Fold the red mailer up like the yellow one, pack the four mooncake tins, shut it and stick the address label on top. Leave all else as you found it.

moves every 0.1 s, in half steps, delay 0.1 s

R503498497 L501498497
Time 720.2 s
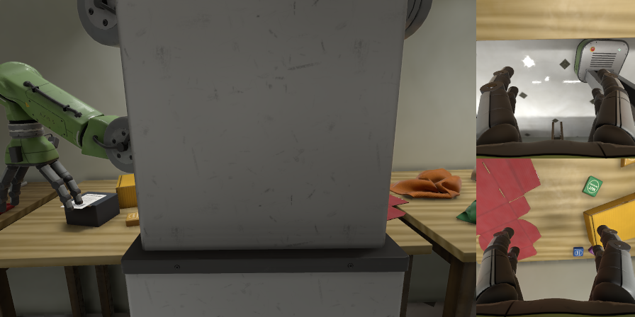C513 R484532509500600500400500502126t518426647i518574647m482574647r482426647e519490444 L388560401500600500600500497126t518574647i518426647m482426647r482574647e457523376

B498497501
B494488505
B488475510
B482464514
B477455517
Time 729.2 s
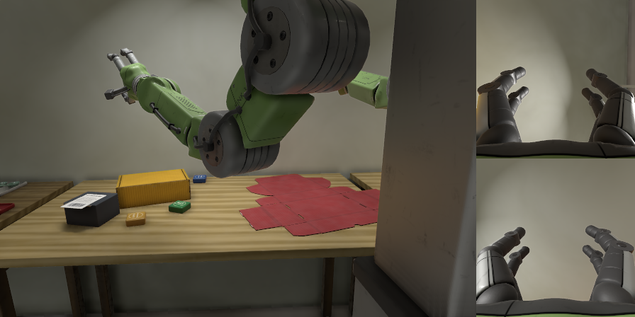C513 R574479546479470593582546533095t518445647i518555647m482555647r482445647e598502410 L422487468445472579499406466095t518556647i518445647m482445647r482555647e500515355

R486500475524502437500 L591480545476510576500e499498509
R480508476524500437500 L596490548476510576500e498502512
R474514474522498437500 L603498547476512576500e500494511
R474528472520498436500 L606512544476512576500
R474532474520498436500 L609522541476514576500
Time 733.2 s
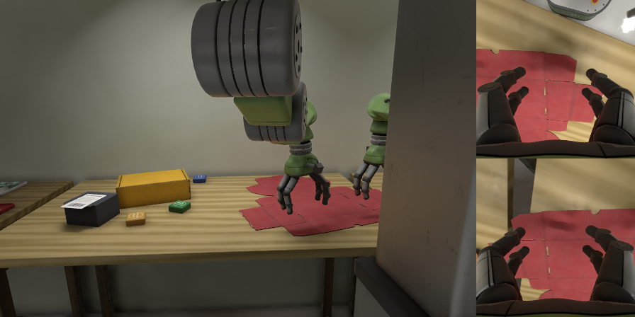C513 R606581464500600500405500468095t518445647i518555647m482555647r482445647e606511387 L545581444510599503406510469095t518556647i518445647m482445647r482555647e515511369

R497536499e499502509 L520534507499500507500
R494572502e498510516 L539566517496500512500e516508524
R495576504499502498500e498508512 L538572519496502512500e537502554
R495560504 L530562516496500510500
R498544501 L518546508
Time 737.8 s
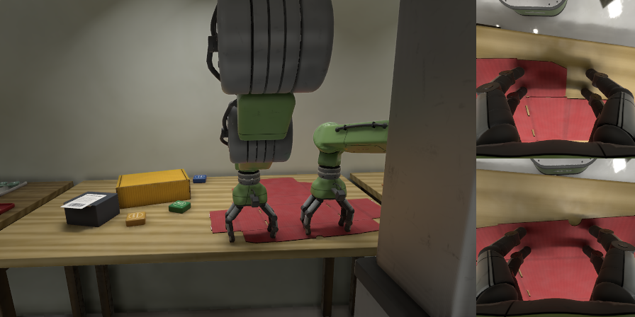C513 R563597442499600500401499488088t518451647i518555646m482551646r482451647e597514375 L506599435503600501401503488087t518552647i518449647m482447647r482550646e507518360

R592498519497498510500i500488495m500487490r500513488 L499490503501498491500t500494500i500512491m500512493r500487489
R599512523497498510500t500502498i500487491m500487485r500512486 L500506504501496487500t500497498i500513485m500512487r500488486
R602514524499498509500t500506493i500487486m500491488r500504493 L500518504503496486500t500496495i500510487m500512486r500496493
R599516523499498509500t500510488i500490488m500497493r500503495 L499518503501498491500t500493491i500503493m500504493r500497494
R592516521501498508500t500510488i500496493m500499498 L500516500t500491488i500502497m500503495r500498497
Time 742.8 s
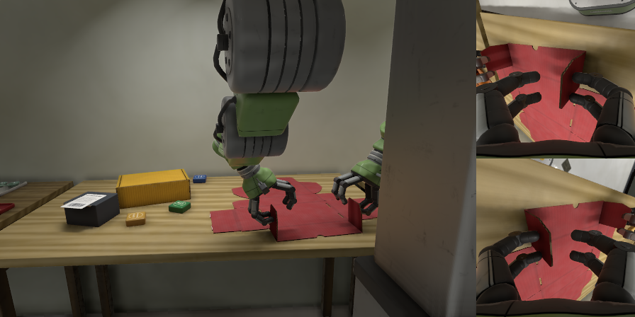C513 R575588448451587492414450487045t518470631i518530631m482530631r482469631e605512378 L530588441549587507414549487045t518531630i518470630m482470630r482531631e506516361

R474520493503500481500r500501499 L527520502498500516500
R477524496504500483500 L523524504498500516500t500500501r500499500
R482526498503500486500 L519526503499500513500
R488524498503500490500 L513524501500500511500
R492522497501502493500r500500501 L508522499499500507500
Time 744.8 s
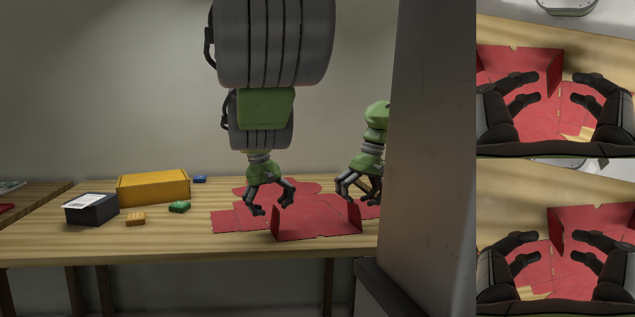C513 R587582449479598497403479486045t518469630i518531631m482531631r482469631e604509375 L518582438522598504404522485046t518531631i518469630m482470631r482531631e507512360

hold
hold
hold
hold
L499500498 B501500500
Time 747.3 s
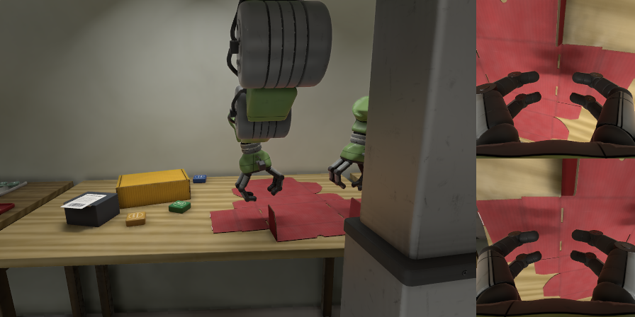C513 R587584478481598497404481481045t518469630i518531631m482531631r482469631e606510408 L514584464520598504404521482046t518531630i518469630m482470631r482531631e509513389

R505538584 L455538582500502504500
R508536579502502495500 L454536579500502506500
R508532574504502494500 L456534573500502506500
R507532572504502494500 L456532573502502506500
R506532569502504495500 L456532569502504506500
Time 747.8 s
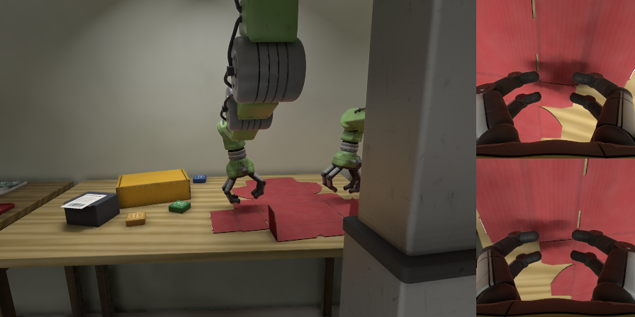C513 R589596503485599497403485484045t518469630i518531631m482531631r482469631e604507432 L501596488516599502403516484046t518531630i518469630m482470631r482531631e503509415

R503528544 L475526545
R501522514e498504522 L493520516e496490523
R501520497 L501518497
R500514494 L501514493
R500506494 L502508495
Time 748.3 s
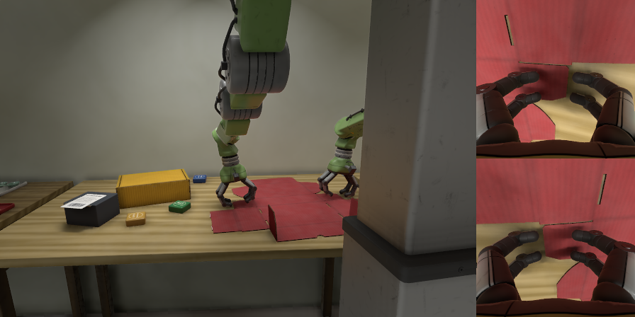C513 R589602509486599498402486485045t518469630i518531631m482531631r482469631e604507440 L497602494514599502402515485046t518531630i518469630m482470631r482531631e501507424

L501504497501500502500
hold
R500500500
hold
hold
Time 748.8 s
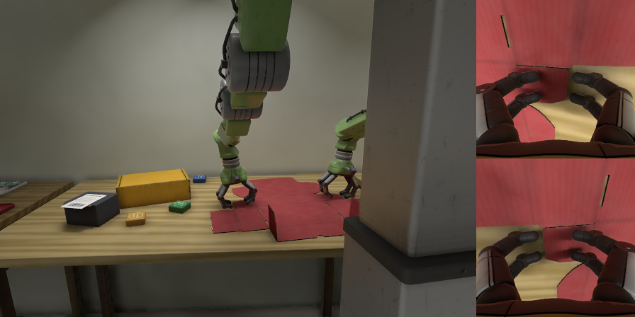C513 R589603509486599498402486485045t518469630i518531631m482531631r482470630e604507440 L497603494513599502402513485045t519530630i518469630m482470631r482530630e501507424

R490500497 L506500500
R484502498 L513500501r500500501
R484502498 L515500500t500500501
R488500496t500500501 L513500499
R491500495
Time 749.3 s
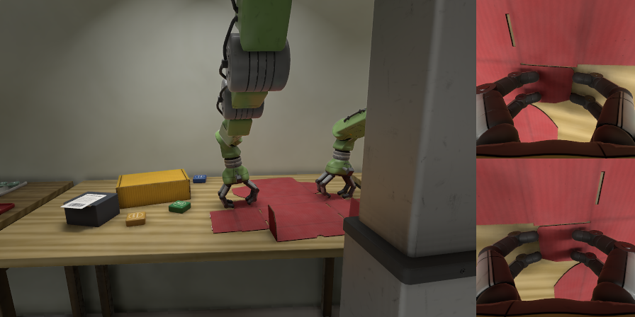C513 R587603509487599498402487485047t519468630i518531631m482531631r482469630e602506441 L499603495513599502402513485047t519532631i518469630m482470631r482532631e502507425

R494500496 L508500499501498497500
R496494495499498507500t500504500e506504498 L506494498501498493500
R496484495499500513500r500503500 L504484499501500487500t500496500r500497500
R499476496496500523500t500505499 L503476497504500477500r500496499
R497470497495500530500t500506498r500504499 L505468496505500470500t500494499
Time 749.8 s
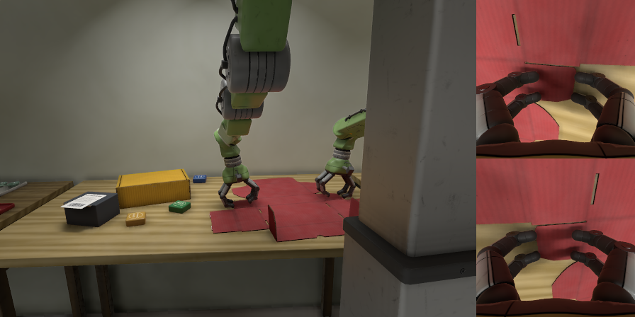C513 R586601509481598497403480485049t519466632i518531631m482531631r482467632e605507440 L500600495519598503403520485049t519534632i518469630m482470631r482533632e500506423

R496468495494500535500t500507498r500505499 L505466496506500465500t500494498r500495499
R493466494495500536500 L508466499507500463500t500493497r500494498
R490466496495500536500t500508498r500506499 L511468500505500464500
R485470495494500535500t500508498r500506499 L515470500505500464500t500492498r500494499
R483472494494500533500t500508498r500505499 L519472499506500465500
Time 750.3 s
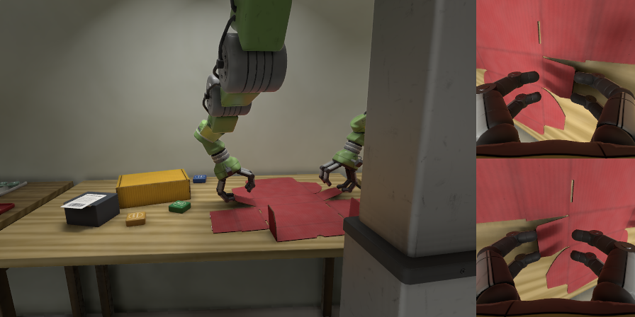C513 R586591509452588493414452486047t519468631i518531631m482531631r482469630e613503444 L501591495548587508414549487047t519532630i518469630m482470631r482531629e492503424

R478474494494500533500 L522474500505500468500
R476476493495500530500 L526478500503500471500
R473480491496500523500t500501501r500498503 L529480502503500475500r500501502
R473492491497500514500r500497503 L530492501t499501502r500503503
R472504490499500503500t500498502r500495504e496500506 L530504499499500498500t499502502r500505503e518538486
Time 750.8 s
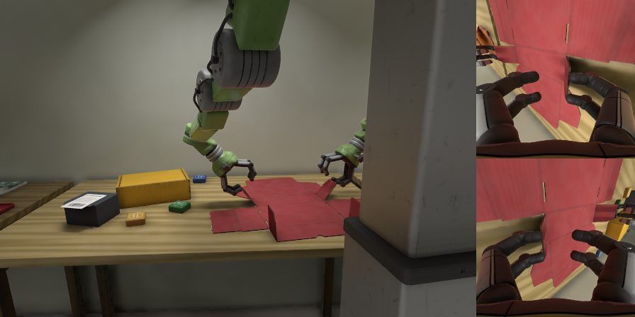C513 R580584508433574490427433488039t519475628i518531631m482531631r482475628e615500447 L506584496567573511428568489040t519525628i518469630m482470631r482524628e488502425

R468510489500500496500t500496503r500493505 L532510500498500505500t499504503r500508504e527544481
R461514490500500489500t499494504r500491505 L539516500497502510500t500506504r500510505
R457520489499500487500t499492505r500489506 L542520503496502512500t500508505r500512506
R454526488500500485500t499490506r500486507 L546526501495500515500t500510506r500514507
R457516495503500481500t500493503r500495502 L546530501494500517500t500512508r500515508
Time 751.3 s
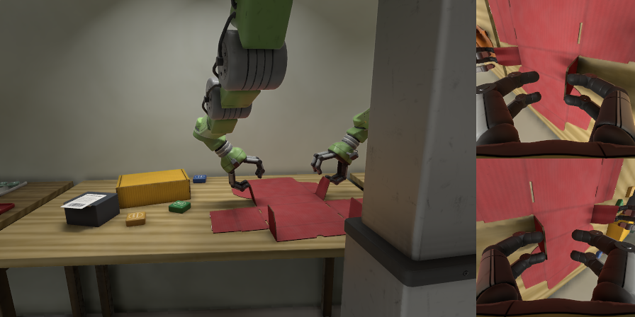C513 R571586506441581491420441488045t518469631i518531631m482531631r482468632e608501443 L514584497558581509420559488040t518525628i518469630m482470631r482531631e496508422

R464508495503500480500r500501499 L543522505497500519500t500512507r500501500
R466508490503500481500r500504498 L538508502499500520500t500505502r500496498
R470512488503500481500t500501500 L533510497499500520500t500501500
R474516489503500481500t501503499 L529516497498500518500t500497498r500496498
R477522492504500483500t501503498r500502499 L522520502498500516500t500495497
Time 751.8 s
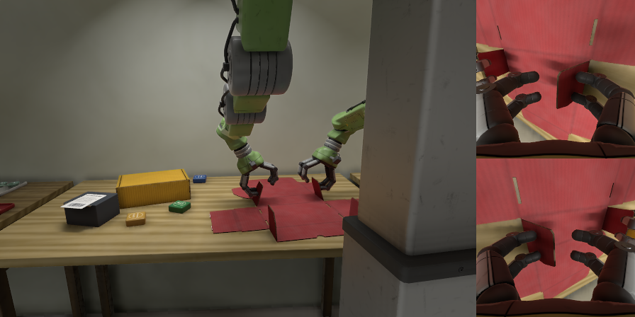C513 R563590505456589493412455486049t518466633i518531631m482531631r482468631e600502439 L523590499544590507411545486051t518536633i518469630m482470631r482533631e505509421

R483526496503500486500t500503498r500502499 L518524502499500513500r500497499
R488524498503500490500t500503499r500501500 L513524501500500511500t500496498
R492522497501500493500t500502499 L508524499499498507500
R496522495502500495500 L504522499500498504500
R499520496500500496500r500499501 L501520497500500504500
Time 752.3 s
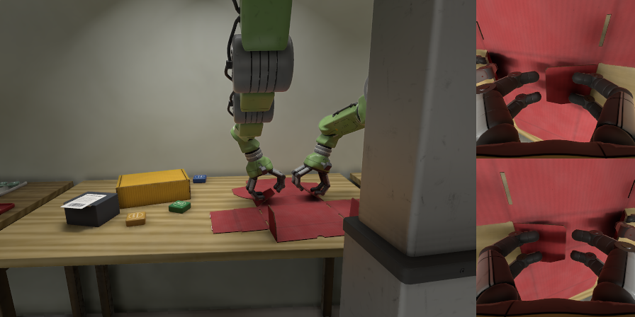C513 R560597505466594495407465486044t519470630i518531631m482531631r482471630e596504440 L526596499535594505408535485045t518530630i518469630m482470631r482529630e508509424

R499518496500500496500t500499501 L500518496500500504500t500501500
R501514497r500498501 L501514497t500501501r500501501
R501510497r500497501 L501508497
L501504497r500502501
R501502497 L499502496r500502501
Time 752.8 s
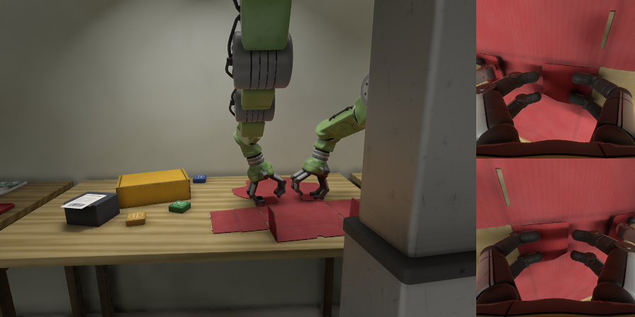C513 R560600505468595495406468485044t519471630i518531631m482531631r482472630e595504441 L526600499532595506407533485045t518529630i518469630m482470631r482529630e509509426

R510484498499500498500t500497502r500496502 L490484496499500503500t500502501
R524460501500500496500r500496502 L478460494499500507500r500503501
R538438504501500493500r500497501 L462436491499500509500
R553428503503500490500t500500499r500500499 L449428486499500509500r500501500
R569434505502500488500t500501499r500501499 L433436484498500512500t500499500r500499500
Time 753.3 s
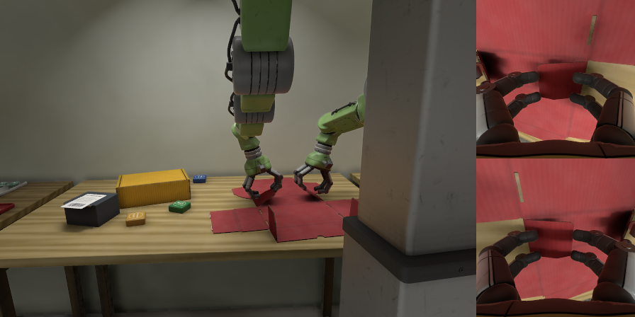C513 R566591506473596496405472485047t519468632i518531631m482531631r482468632e598501436 L520590498527596505405528485046t518531631i518469630m482469631r482531631e507509420

R575448509501500487500r500502499 L426448486496500512500
R550470506 L450470492
R518490502 L482490498499500503500
hold
hold
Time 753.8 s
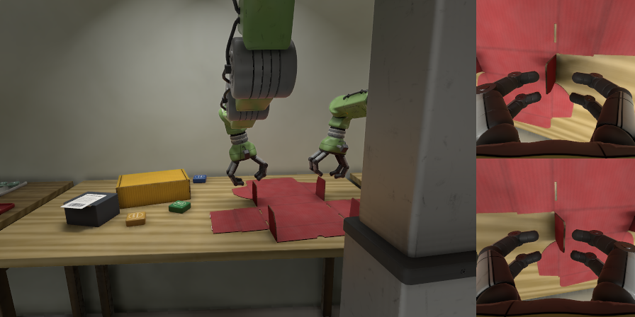C513 R579582507479598497403479485046t519469631i518531631m482531631r482469631e601499435 L508582496521598503403521484045t518530631i518469630m482469631r482530631e504507418

hold
hold
R495496498508500493500t500498501i500502501m500502501r500498501 L513482463499502507500t500502501i500498501m500498501r500502501
R490496496515500488500t500495506i500507508m500507508r500493508e487530468 L527468427499502513500t500506506i500493509m500492508r500508508
R490496491516502487500t500490513i500513516m500513516r500487516 L541468413498502516500t500510513i500487516m500487515r500513515
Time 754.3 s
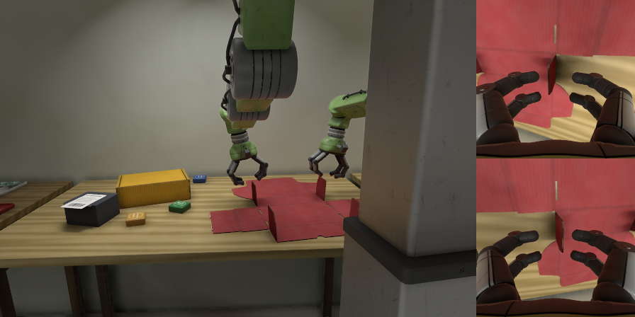C513 R578582508483599500403483484047t519468631i518532632m482532632r482468631e600501432 L510579492517598503403517485047t518531631i518468631m482469632r482531632e507509410

R492498490516502485500t500488514i500511513m500511513 L551480417498500516500t500516514i500488513m500487513r500513513
R491502493516502485500i500507508m500507508r500492508 L563506436497500514500t500517510i500483508m500483508r500517508
R490510496516502487500t500496504 L574530453496500512500t500514504
R491518499512502491500i500501501 L575546462496500510500
R496522500506500493500 L568556466497500510500t500504499
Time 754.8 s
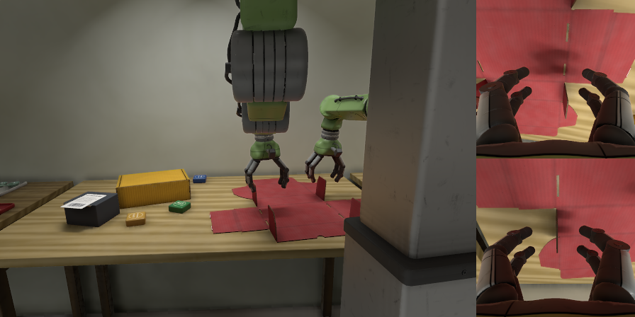C513 R576583506495599515401498485074t519456647i518545647m482545647r482454646e597506424 L526580474504600501401504485091t518553647i518447647m482447647r482553647e515513396

R499526496505500496500t500499500 L544572476
R500526496 L521578487499502503500m500499500r500501500
R500516496 L506552493
hold
hold
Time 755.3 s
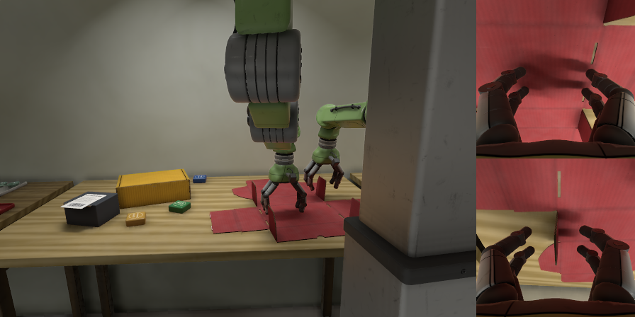C513 R575589507498598517401500485075t519455647i518545647m482545647r482454646e597508423 L534596470499600500401499486094t518555646i518445647m482445647r482555647e518517396

R499498498
hold
hold
L500500500
R500500500
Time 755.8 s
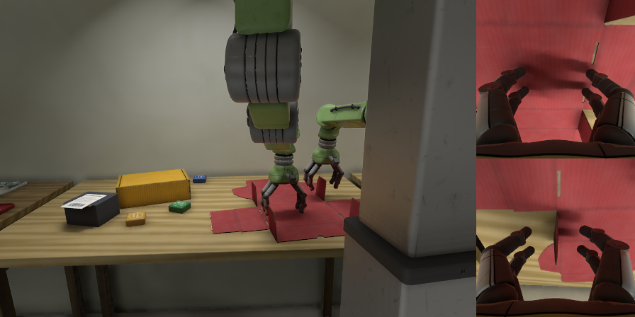C513 R575589507498598517401500485075t519455647i518545647m482545647r482454646e597508423 L534596470499600500401499486094t518555646i518445647m482445647r482555647e518517396

L498498501
hold
hold
hold
Rt500516500i500484500m500483500r500516500
Rm500487502r500513502
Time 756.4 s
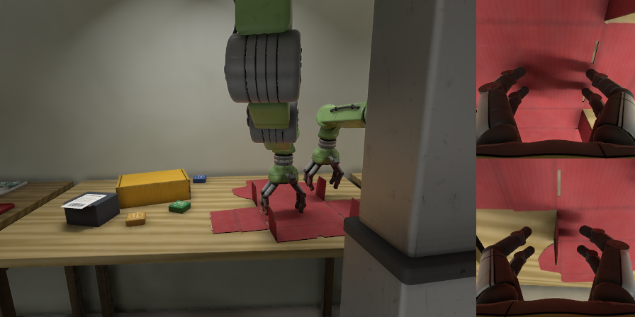C513 R575589507498598517401500485061t519462647i518539647m482539647r482460647e597508423 L533596470499600500401499486094t518555646i518445647m482445647r482555647e518517396

Rm500480498r500520498
Rm500480496r500520496
Rt500501500m500480495r500520495
Rm500481494r500519494
Rm500482492r500518493
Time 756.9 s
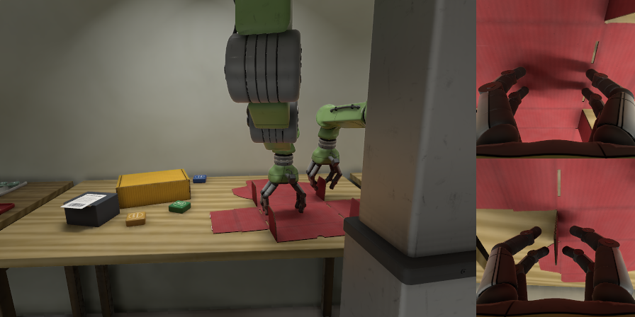C513 R575589507498598517401500485043t519471647i518530647m482511642r482488642e597508423 L533596470499600500401499486094t518555646i518445647m482445647r482555647e518517396

Rm500483492r500516493
Rm500485493r500515493
Rm500484491r500516491
Rm500484490
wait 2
R492498497
R483498494
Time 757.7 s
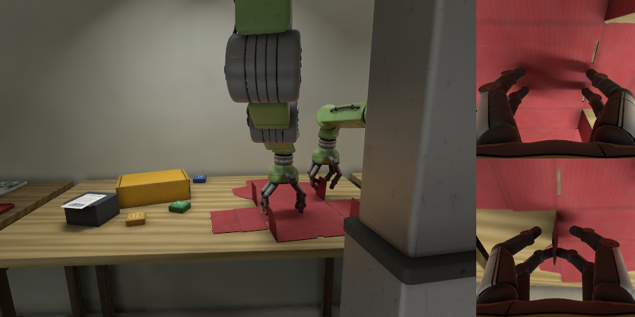C513 R575589507498598517401500485043t519471647i518530647m482506639r482493640e597508423 L533596470499600500401499486094t518555646i518445647m482445647r482555647e518517396

R476498494
R476496494 L501500497
R483496496 L501510497
R490498496 L499518498
L499522498
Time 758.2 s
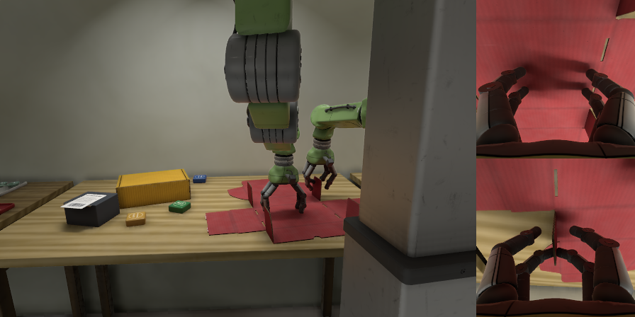C513 R570589506498598517401500485043t519471647i518530647m482506639r482493640e595508424 L534598470499600500401499486094t518555646i518445647m482445647r482555647e518517397

L499520498
L499520496i500499500
hold
hold
Lm500499500
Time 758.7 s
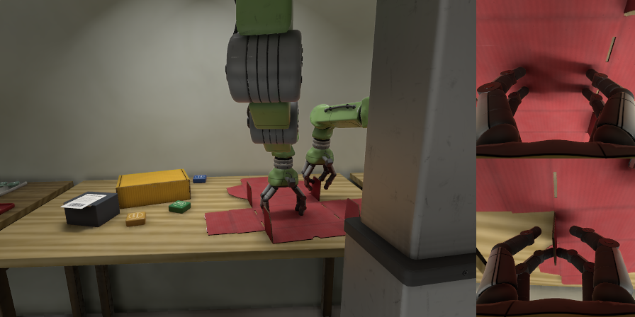C513 R570589505498598518401500485043t519471647i518530647m482506639r482493640e594508424 L534599471500600501401500486094t518555646i518445646m482445646r482556646e518518397

hold
R501500502 Lr500500501
Li500498501m500499500
hold
R498500501
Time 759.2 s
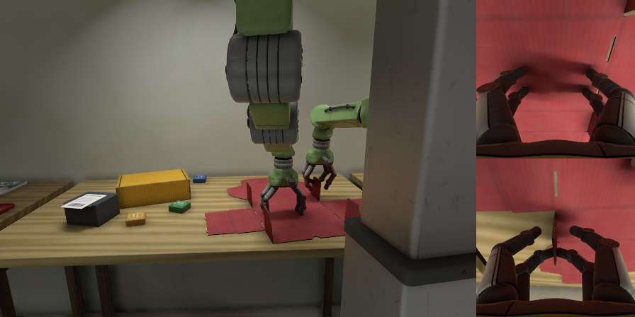C513 R570589506498598518401500485043t519471647i518530647m482506639r482493640e594508424 L534599471500600501401500486094t518555646i518445646m482445646r482556646e518518397

hold
Lm500498500r500500501
hold
R500496496
R504490488 L500520494i500498501
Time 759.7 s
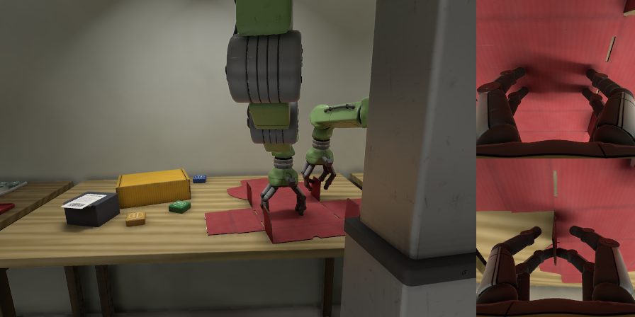C513 R570588505498598518401500485043t519471647i518530647m482506639r482493640e595508424 L534599471500600500401500486095t518555646i518445646m482444646r482555646e518518398

R504486479
R505484470
R507484463 Lm500499500
R507486458 Lm500500501
R507492458 Li500497501r500500501
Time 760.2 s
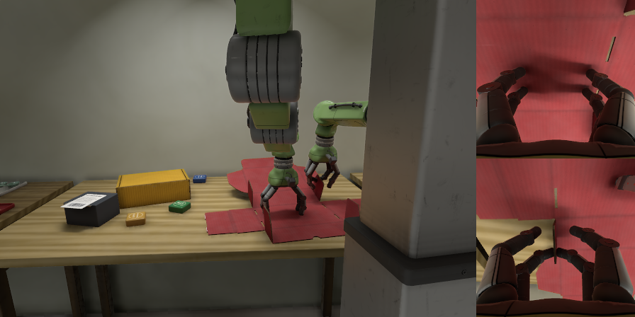C513 R571584497497598518401500485043t519471647i518530647m482506639r482493640e597509415 L534599471500600500401500486095t518555646i518445646m482443647r482556646e518518397

R508496456 Lm500501500
R508502456 Lm500501500r500500502
R507508458
R508512460 Lm500501500
R507518463 Lr500500501
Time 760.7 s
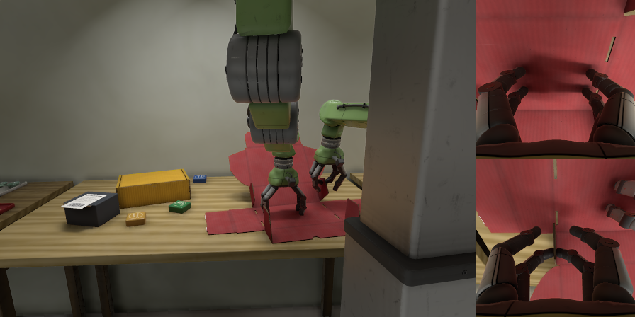C513 R573585487497598518401500485043t519471647i518530647m482506639r482493640e600511405 L534599471500600501401500487095t518555646i518445647m482444647r482555647e518518398

R506520467
R505522470
R505524474
R504524477
R503524481 Lr500501500
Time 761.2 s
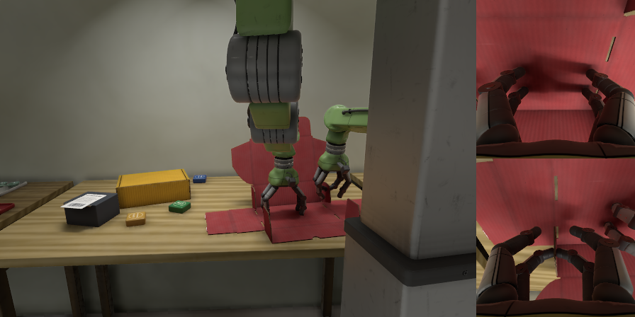C513 R574589481497598518401500485043t519471647i518530647m482506638r482493639e602512399 L534599471500600501401500486095t518555646i518444647m482444647r482555647e518518398

R505524485
R504520488
hold
L498522494498498501500
Li500498500r500501500
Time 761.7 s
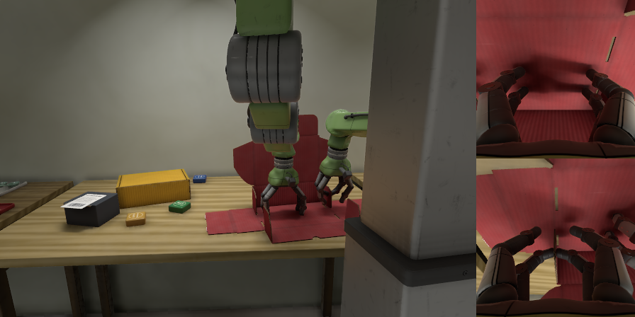C513 R575591478497598518401500485043t519471647i518530647m482506638r482492639e603513397 L534599471500600501401500486096t518555646i518444646m482444647r482555646e518518398

hold
Rm500492496r500508496
Rm500499500r500501500 L497520493
R500506500t500499500i500501500m500501500r500499500
R500504500t500500499i500500499
R504480500t500501498i500499498
R509438501496500501500t500503496i500497496 Li500499500
R531432503491500504500t500503494i500497494
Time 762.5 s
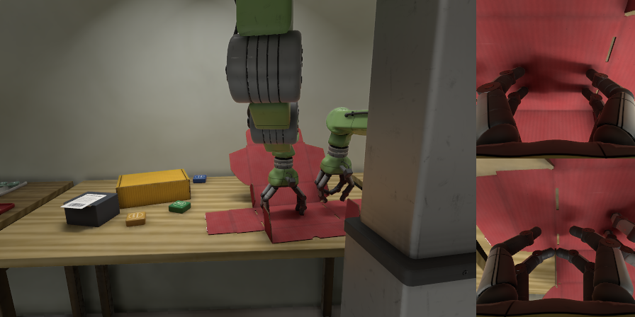C513 R576583478496599516401499485039t519472644i518528644m482507638r482491640e603511396 L534599471500600501401500486096t518555646i518444646m482444647r482555646e518518397

R566462508483498505500t500498494i500502494m500502496r500499496 Li500500501
R592494511477498507500t500494495i500506494m500506495r500495494
R598514513478498509500t500494495i500507494m500511494r500490493
R592534511481498507500t500496495i500504494m500515496r500486495 Lm500501500
R582552511491498506500t500500493i500501494m500517497r500483497
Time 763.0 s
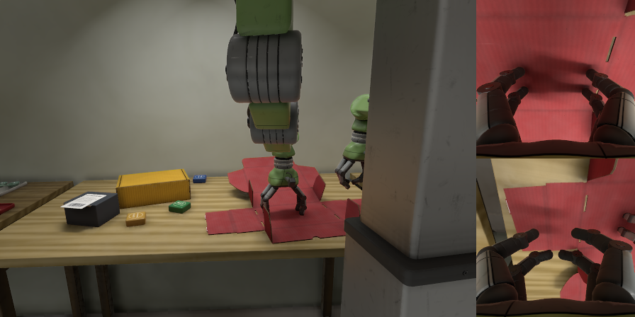C513 R598584480489599499402489484048t519468636i518532635m482516632r482484632e608509405 L534599471500600501401500486096t518555646i518444646m482444647r482555646e518518397

R574564512497500503500t500502494i500499496m500515499r500486499 Li500501501
R569568511499500503500i500498497r500491499
R553558509
R524542506
R503528501 Lr500501501
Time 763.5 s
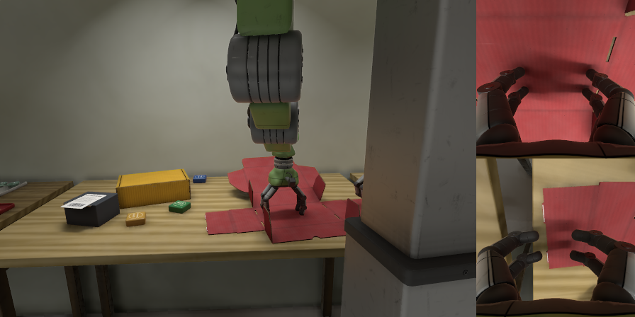C513 R614600482486599497402486483045t519470630i518530631m482530631r482470631e613513412 L534599471500600501401500486095t518555646i518444646m482445646r482556646e518518398

R494522500
R496518500
Li500501501
hold
Rt500499501r500499501
R497502499
